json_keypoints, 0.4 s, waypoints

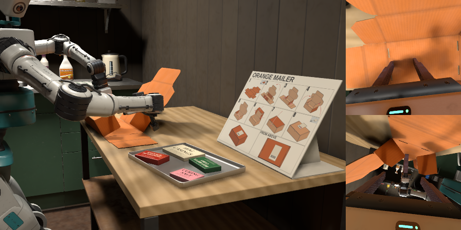R 459 -180 946, 7 98 -17, -99 5 -14, 126. L 476 38 837, 22 -2 -97, -8 -100 0, 69. Base. Camera -114 -1413 1169, 53 83 -19, 84 -54 0
{"right": {"points": [449.7, -298.3, 966.7, 531.1, -184.1, 956.4, 386.3, -176.8, 935.5]}, "left": {"points": [449.7, 40.5, 954.1, 473.0, -5.9, 837.2, 479.7, 82.6, 837.1]}, "base": [0.0, 0.0, 0.000]}

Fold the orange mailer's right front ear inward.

{"right": {"points": [449.3, -268.3, 942.8, 535.7, -157.8, 936.2, 390.4, -140.9, 936.5]}, "left": {"points": [449.5, 41.2, 948.3, 472.1, -5.3, 831.2, 479.1, 83.3, 831.1]}}
